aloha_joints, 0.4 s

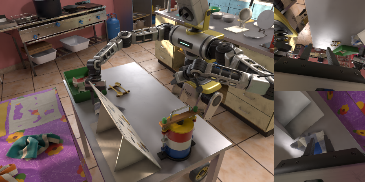R joints 90 17 -105 46 -67 61 -35, 639 -108 77, 19 32 -93, 85 -52 -1, 31. L joints 68 78 -61 134 125 -67 -49, 279 140 207, -13 -70 -71, 98 -18 0, 48. Torso joints 426. Base. Camera 920 800 757, -43 -71 -56, -84 53 -4
[1.194, 1.353, -1.061, 2.345, 2.182, -1.173, -0.852, 0.44, 1.563, 0.296, -1.833, 0.804, -1.165, 1.056, -0.608, 0.28, 0.426, 0.000, 0.000, 0.000]

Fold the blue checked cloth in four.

[1.193, 1.353, -1.061, 2.345, 2.182, -1.173, -0.853, 0.44, 1.546, 0.272, -1.828, 0.772, -1.165, 1.047, -0.629, 0.28, 0.426, 0.000, 0.000, 0.000]
